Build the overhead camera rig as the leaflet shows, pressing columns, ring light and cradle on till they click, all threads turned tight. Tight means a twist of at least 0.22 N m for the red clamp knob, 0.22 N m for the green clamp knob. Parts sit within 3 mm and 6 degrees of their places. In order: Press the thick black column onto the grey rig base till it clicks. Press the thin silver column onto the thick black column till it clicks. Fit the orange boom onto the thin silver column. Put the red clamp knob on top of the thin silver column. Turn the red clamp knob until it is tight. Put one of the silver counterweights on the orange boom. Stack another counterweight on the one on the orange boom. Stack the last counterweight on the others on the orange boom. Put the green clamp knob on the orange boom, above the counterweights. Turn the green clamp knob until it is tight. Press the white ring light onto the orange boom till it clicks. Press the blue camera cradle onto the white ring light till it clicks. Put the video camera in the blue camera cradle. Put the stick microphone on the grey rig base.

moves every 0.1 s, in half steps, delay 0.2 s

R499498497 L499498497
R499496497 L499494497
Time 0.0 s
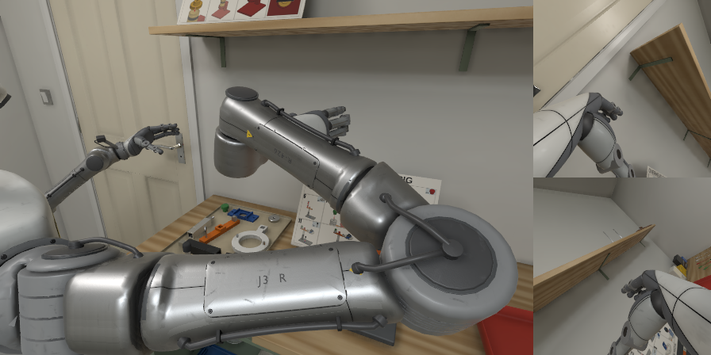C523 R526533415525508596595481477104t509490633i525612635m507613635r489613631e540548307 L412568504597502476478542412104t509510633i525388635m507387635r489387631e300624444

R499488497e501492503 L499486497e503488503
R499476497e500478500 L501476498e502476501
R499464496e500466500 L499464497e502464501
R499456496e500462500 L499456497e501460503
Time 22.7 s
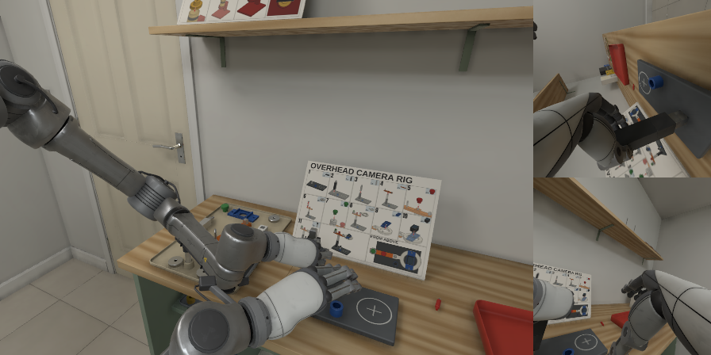C523 R523599354548566557576436511104t509490633i525612635m506613635r489613631e417595263 L528617409538542582409500542026t515471634i525428635m507428635r489453560e420591434

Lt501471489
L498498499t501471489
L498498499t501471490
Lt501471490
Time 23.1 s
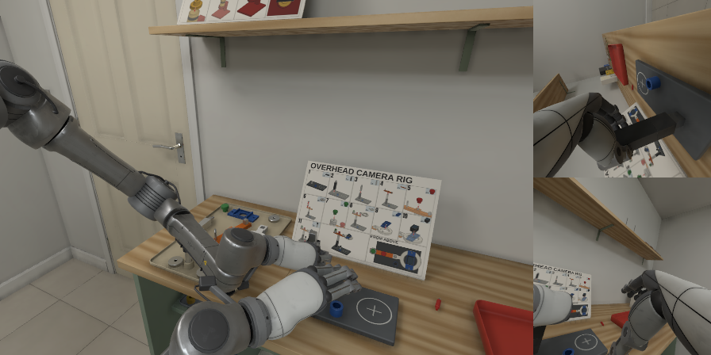C523 R523599354548566557576436511104t509490633i525612635m506613635r489613631e417595263 L528619409538542582409500542026t515471634i525428635m507428635r489453560e420591435

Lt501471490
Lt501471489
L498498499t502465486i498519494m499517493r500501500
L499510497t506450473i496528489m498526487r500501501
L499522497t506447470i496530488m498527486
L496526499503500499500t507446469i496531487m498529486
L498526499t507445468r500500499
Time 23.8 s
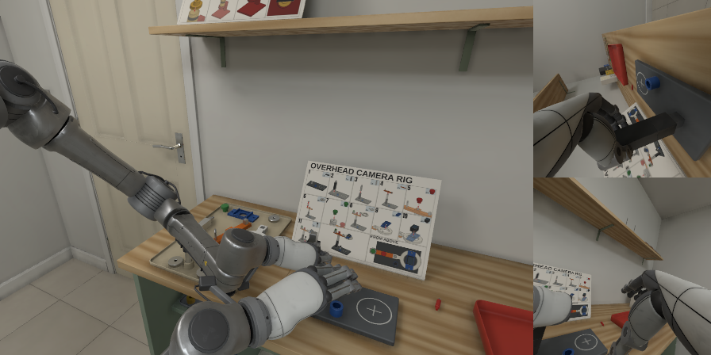C523 R523599354548566557576436511104t509490633i525612635m506613635r489613631e417595263 L528622409538541583409500542025t515470633i526429635m506429635r489454561e420591434

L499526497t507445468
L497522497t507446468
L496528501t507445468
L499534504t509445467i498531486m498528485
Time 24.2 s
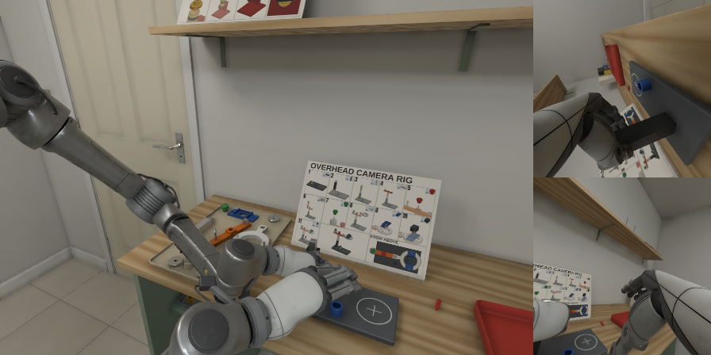C523 R523599354548566557576435511104t509490633i525612635m506613635r489613631e417595263 L528625409539540583409501542025t515471634i523430635m507430635r489454560e420592432

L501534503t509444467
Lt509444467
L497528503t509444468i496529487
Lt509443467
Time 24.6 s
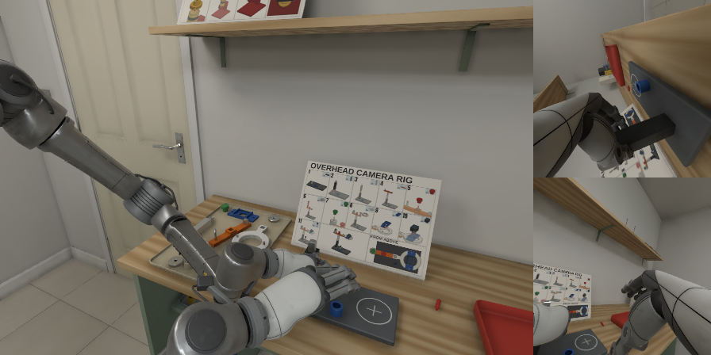C523 R523599354548566557576435511104t509490633i525612635m506613635r489613631e417595263 L528626409539539584409501542025t515472634i525431635m505431635r489454560e420592431

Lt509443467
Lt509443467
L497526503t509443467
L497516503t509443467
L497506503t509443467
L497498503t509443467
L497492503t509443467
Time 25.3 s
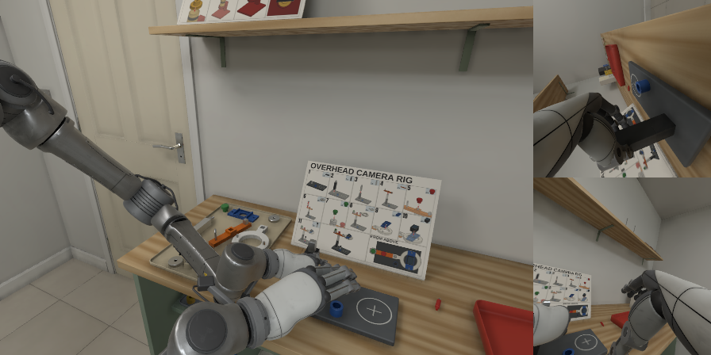C523 R523599354548566557576436511104t509490633i525612635m506613635r489613631e417595263 L528626409539540583409501542025t515472634i527431635m506431635r489454560e420593432

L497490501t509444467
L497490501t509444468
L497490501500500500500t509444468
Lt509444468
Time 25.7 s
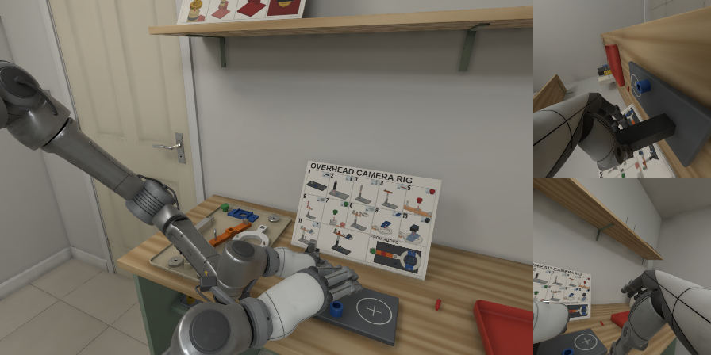C523 R523599354548566557576436511104t509490633i525612635m506613635r489613631e417595263 L528626409538541583409501542025t515472634i528431635m506431635r489454560e419593432

Lt509444468
Lt509444468
L497492501t506455480i494523491m500521490
L497494501t502483496i498508498m500508497
L497496501t500501500i501500500m499500500
L497498501i502500500m499500500
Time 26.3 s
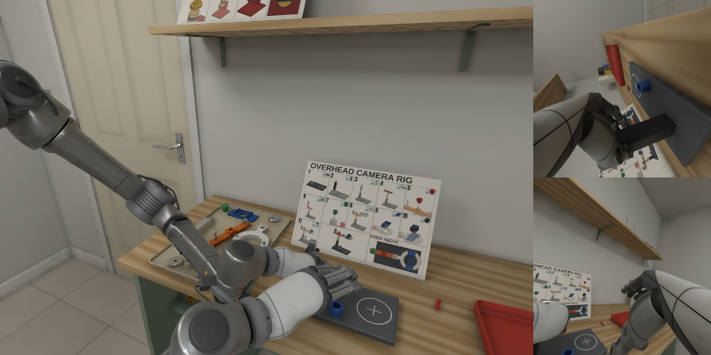C523 R523599354548566557576436511104t509490633i525612635m506613635r489613631e417595263 L528626409538541583409501542026t515472634i526430636m507430635r489454560e419593432

Lt500501500i501500500m499500500
L497498501i500500499m500500499
Lt500502499i500498499m500498499
Lt499505499i499494499m500494499r500501503
Lt499507500i499490500m500489501r500502506
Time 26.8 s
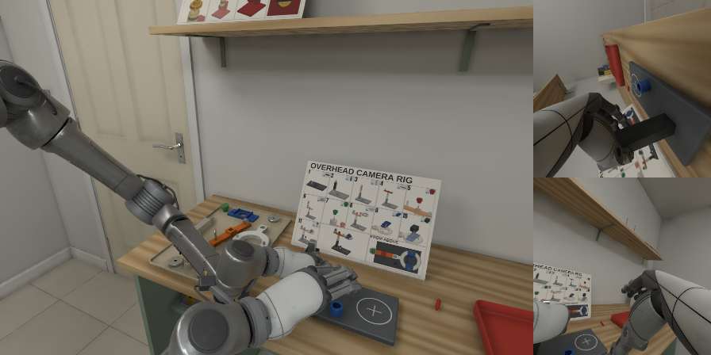C523 R523599354548566557576436511104t509490633i525612635m506613635r489613631e417595263 L528626409538541583409501542031t514475634i528427635m506427635r489454560e419593432

Lt499505500i498492500r500503507
Lt500502501m501496501r500502507
L499498497i498500500m501501500r500500505e491514478
Lt500499500r500500504e473532457
